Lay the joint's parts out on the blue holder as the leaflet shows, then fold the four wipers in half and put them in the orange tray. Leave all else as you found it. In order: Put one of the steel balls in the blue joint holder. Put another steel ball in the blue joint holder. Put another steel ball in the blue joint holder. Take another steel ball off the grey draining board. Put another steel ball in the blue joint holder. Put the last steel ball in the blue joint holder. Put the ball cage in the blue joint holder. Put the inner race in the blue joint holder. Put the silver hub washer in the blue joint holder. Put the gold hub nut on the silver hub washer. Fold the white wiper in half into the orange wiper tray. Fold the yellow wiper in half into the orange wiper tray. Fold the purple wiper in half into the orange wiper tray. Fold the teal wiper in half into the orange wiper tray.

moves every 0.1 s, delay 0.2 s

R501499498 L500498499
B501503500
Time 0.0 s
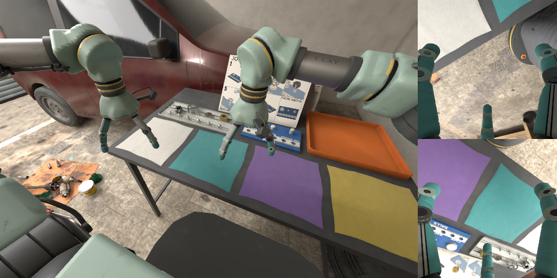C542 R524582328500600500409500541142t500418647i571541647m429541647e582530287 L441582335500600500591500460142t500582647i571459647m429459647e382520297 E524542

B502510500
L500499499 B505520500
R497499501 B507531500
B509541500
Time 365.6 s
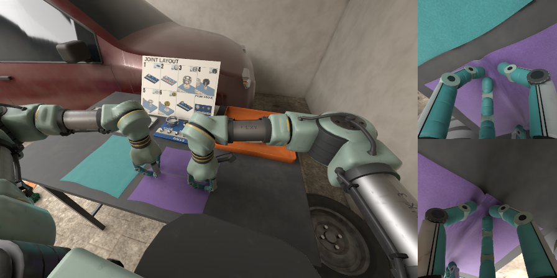C542 R496617321500600501474501403017t500473647i510506647m490506646e565552307 L450617334499600500526500597018t500526647i511493647m490495646e384551312 E518542

hold
hold
Lt500491500
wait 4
L500501497499500500500
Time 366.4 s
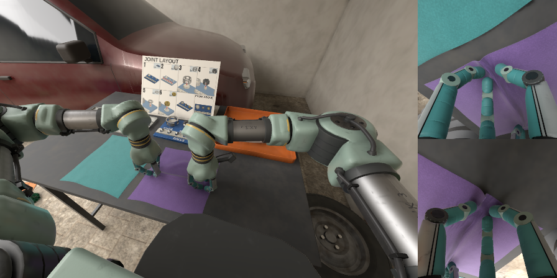C542 R496617321500600501474501403017t500473647i510506647m490506646e565552307 L450617335500600501526499597014t500521648i510493647m490495646e384550312 E518542

hold
hold
hold
Rt500512499
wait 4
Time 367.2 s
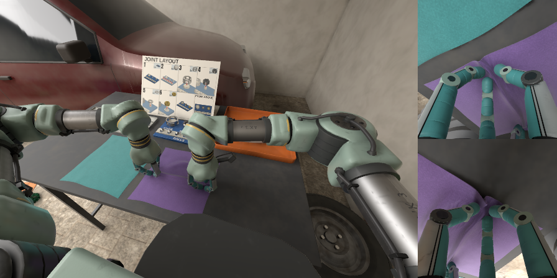C542 R496617321500600501474501403014t500478647i510506647m490506646e565552306 L450617335500600501526499597014t500521648i510493647m490495646e384551312 E518542

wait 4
Lt500484497i498502500m501501500
hold
hold
Li499501500m501500500
hold
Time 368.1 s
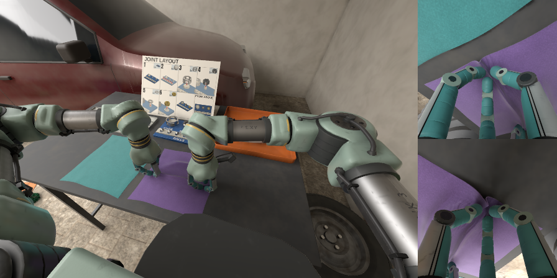C542 R496617321500600501474501403011t500482647i510506647m491506646e565552306 L450617334500600501526499597006t500511647i510494647m491495646e384551312 E518542

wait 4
Rt500513497i498499500m501499500
hold
hold
hold
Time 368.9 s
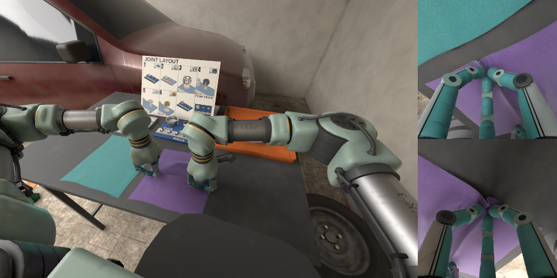C542 R496617321500600501474501403008t500486647i510506647m491506646e565552307 L450617334500600500526500597005t500510647i510494647m491494647e384551312 E518542

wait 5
R500501498
L500500498
L500499498
R500500498e501507500
Re500505500 L500498499
R501499497
R501498497 L500497499
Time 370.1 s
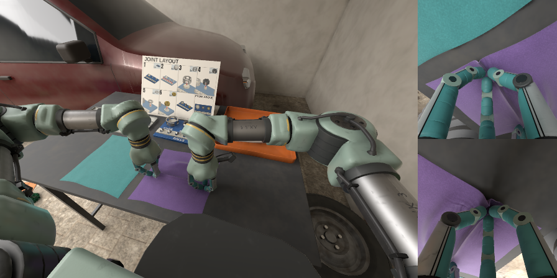C542 R496617321500600501474501403005t500490647i509506647m492507647e565552307 L450617334500600500526500597005t500509647i510494647m491494647e384551312 E518542

R501497497 L500496499
R501496498 L501495499
R501495499 L501494499
R501494499 L501493498
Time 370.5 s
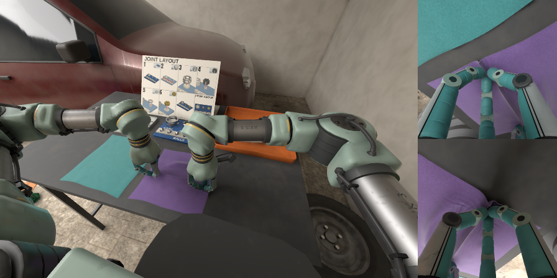C542 R496617320500600500474500403003t500492646i509505647m491506647e565552306 L450617334500600500526500597005t500509647i509494647m491494647e384550312 E518542

R501492499 L500492498
R500491499 L500491498
R500490499 L500491499
R500490499 L501491499
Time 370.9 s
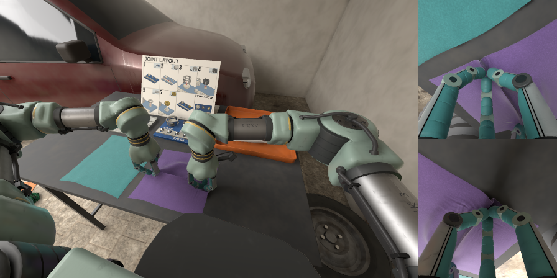C542 R496615320500600500474500403002t500494645i509505647m491506647e565551306 L450615334500600500526500597005t500508647i509494647m491493647e384550311 E518542

R500491499 L501491499
L501493499
R501496498
hold
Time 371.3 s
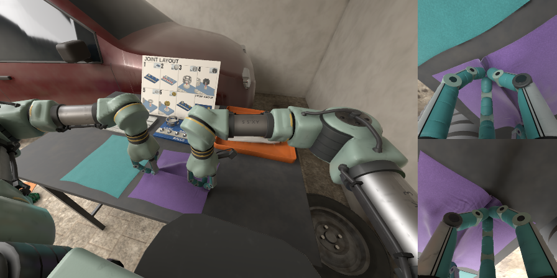C542 R496612320500600500474500403002t500494645i509505647m491506647e565549306 L450612334500600500526500597005t500508647i509494647m491493647e384549311 E518542

hold
hold
Rt500489502i502500500m499500500
Rt500489500
Rt500488500
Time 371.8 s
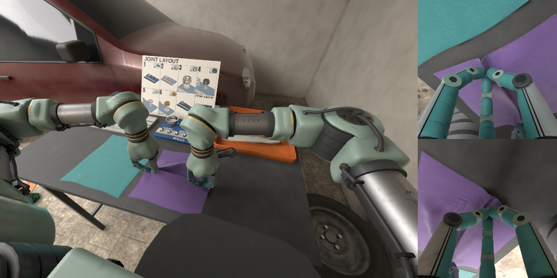C542 R496612320500600500474500403002t500494645i509505647m491506647e565549306 L450612334500600500526500597005t500508647i509494647m491493647e384548311 E518542

Rt500486501
Rt500483502
Rt500482502
R500499499t500482501
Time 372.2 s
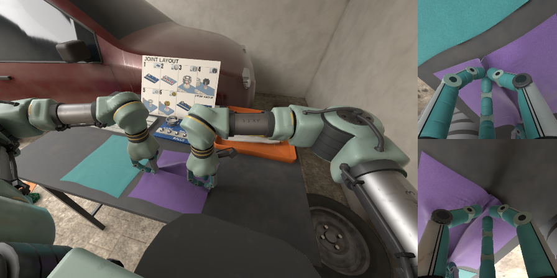C542 R496612320500600500474500403013t500480646i510505647m490506647e565549306 L450612334500600500526500597005t500508647i509494647m491493647e384548311 E518542

Rt500483500
Rt500488499
Rt500494499
hold
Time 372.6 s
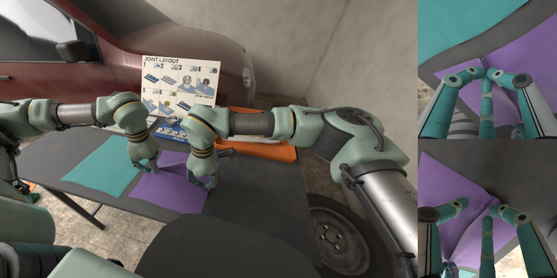C542 R496612320500600500474500403028t500457648i510505647m490506647e565549306 L450612334500600500526500597005t500508647i509494647m491493647e384548311 E518542

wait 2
R494498497
R488497495
R482498493
R482500493
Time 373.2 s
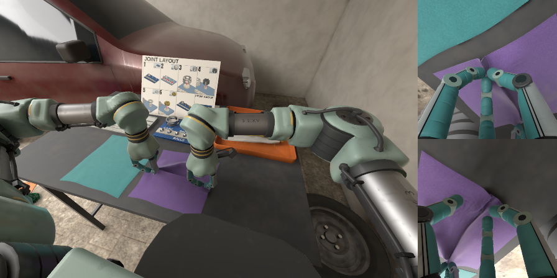C542 R496612320500600500474500403032t500451647i510505647m490506647e565549306 L450612334500600500526500597005t500508647i509494647m491493647e384548311 E518542

R487505494
R493508496
R498511498
R500510499500501501500
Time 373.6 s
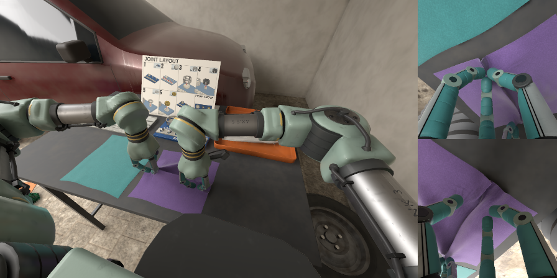C542 R491612319500600500474500403032t500451647i510505647m490506647e559549307 L450612334500600500526500597005t500508647i509494647m491493647e384548311 E518542

R501509499
R501506499
R501505499500500500500
R501503499
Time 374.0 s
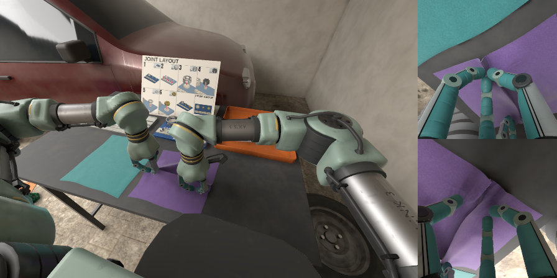C542 R490616318500600500474500404032t500451647i510505647m490506647e559552307 L450612334500600500526500597004t500508647i509494647m491493647e384548311 E518542

hold
hold
Rt500518500
hold
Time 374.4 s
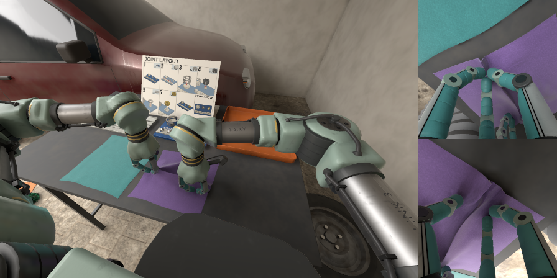C542 R490617318500600500474500404032t500451647i510505647m490506647e559553307 L450612334500600500526500597004t500508647i509494647m491493647e384548311 E518542

Rt500518500
Rt500512500
hold
Rt500506499
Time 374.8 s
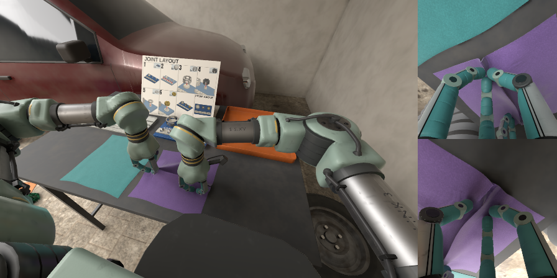C542 R490617318500600500474500404022t500467647i510506647m490506647e559553307 L450612334500600500526500597004t500508647i509494647m491493647e384548311 E518542

hold
hold
hold
hold
Ri500501500
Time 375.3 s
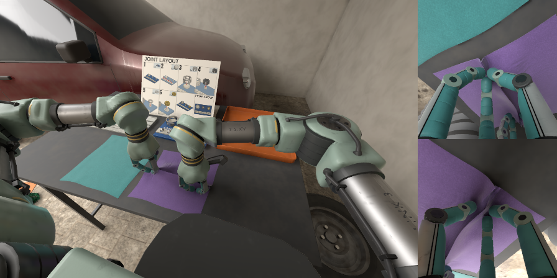C542 R490617318500600501474500404017t500473647i510505647m490506647e559553307 L450612334500600500526500597004t500508647i509494647m491493647e384548311 E518542

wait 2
R500499498
R501498499
R501497501
R502497504
R502497505
R503498506
